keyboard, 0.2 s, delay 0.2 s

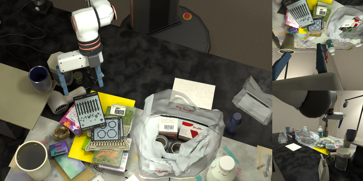R -125 1222 656, 14 87 -48, 96 0 27, 96. Camera 1469, -1 89 46, 100 1 0

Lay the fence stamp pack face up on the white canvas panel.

> f20 w1
